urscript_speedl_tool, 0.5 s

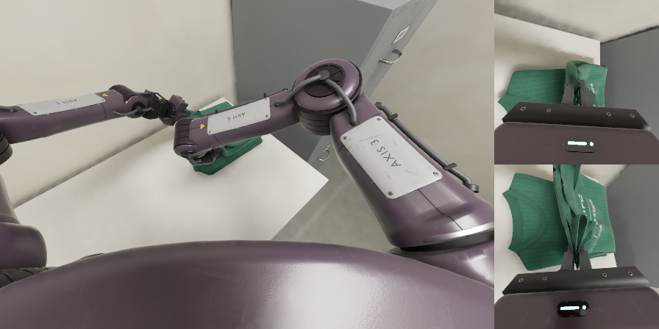R -117 522 421, 3 70 72, 70 -52 48, 8. L -258 519 582, 28 72 64, 67 -62 41, 9. Base. Head 0 58. Camera 668, 0 85 53, 100 0 0

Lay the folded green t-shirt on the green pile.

speedl(in_tool([-0.021, -0.053, 0.026, -0.01, 0.01, 0.00]), a=5) # right
rq_move(242) # right
speedl(in_tool([-0.015, -0.058, 0.025, -0.03, -0.02, -0.05]), a=5) # left
rq_move(245) # left
set_base([0.000, 0.000, 0.000])
set_head([0.00, 0.00])
